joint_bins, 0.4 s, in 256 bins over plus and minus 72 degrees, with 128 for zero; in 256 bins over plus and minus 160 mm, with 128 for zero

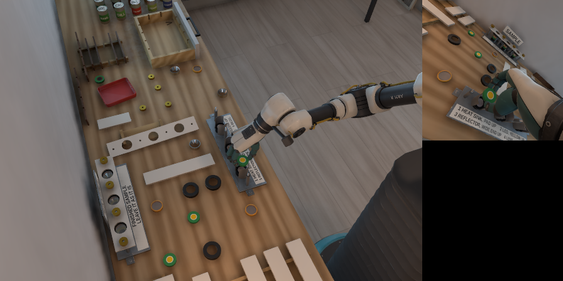R joints 2 39 111 32 -70 14, 460 -391 107, 2 -1 -100, 100 0 2, 32, tips 15 23 124, 24 70 125, 6 70 125, -10 42 56, -22 41 51. Torso joints 407. Base. Camera 802 240 1158, -21 -56 -80, -94 34 0

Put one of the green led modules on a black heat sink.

125 129 126 128 133 127 46 128 128 128 128 128 128 128 128 128 128 128 128 128 128 128 128 128 128 128
